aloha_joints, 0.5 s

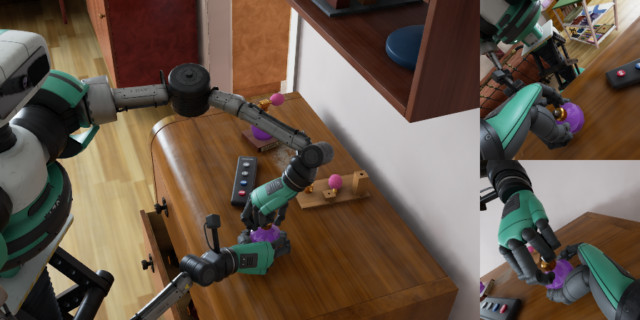R joints 40 12 -59 90 17 -28 94, 512 198 41, 2 92 -39, 100 -2 2, 65, tips 16 8 125, 24 86 125, 7 88 125, -10 43 56, -22 42 51. L joints 100 30 -105 57 127 -106 -132, 512 206 77, 1 1 -100, 93 36 1, 38, tips 15 -20 124, 23 -73 125, 7 -74 125, -10 -41 64, -22 -40 58. Torso joints 268. Base. Camera 649 -733 1020, -16 76 -63, 98 21 0
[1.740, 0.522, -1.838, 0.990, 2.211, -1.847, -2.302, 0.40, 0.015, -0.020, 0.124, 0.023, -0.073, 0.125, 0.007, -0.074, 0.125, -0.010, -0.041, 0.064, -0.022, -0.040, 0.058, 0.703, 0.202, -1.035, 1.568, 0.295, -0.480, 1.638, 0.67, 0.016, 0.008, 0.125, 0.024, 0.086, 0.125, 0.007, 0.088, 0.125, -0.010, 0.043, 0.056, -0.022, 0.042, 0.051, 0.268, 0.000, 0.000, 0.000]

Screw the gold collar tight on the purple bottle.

[1.774, 0.922, -1.832, 1.433, 2.301, -1.209, -1.377, 0.39, 0.014, -0.020, 0.124, 0.023, -0.073, 0.125, 0.007, -0.073, 0.125, -0.010, -0.040, 0.065, -0.021, -0.039, 0.060, 0.702, 0.201, -1.035, 1.566, 0.293, -0.479, 1.638, 0.52, 0.016, 0.041, 0.119, 0.023, 0.069, 0.125, 0.006, 0.071, 0.122, -0.010, 0.043, 0.056, -0.022, 0.042, 0.051, 0.268, 0.000, 0.000, 0.000]
